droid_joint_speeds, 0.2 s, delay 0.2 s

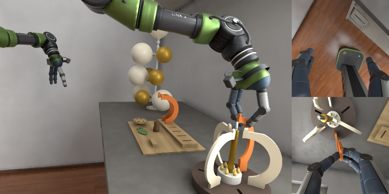R joints 36 33 49 -38 -58 -105, 564 -630 953, 12 -3 -99, 9 100 -2, 0, tips 0 -8 145, 12 9 146, -12 9 146. L joints 30 -18 110 41 -102 71, 346 281 946, 11 -1 -99, 14 -99 2, 126, tips 0 75 145, 12 -74 147, -12 -74 147. Torso joints 814. Camera 44 -842 1098, 62 76 -19, 78 -63 5

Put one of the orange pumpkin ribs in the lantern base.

[0.22, -0.31, 0.40, 0.41, 0.22, -0.20, 1.00, 0.000, 0.000, 0.000, 0.000, 0.000, 0.000, 0.000, 0.000, 0.000, 0.00, 0.01, -0.01, 0.00, 0.00, 0.00, 0.00, 0.000, 0.000, 0.000, 0.000, 0.000, 0.000, 0.000, 0.000, 0.000, 0.000]
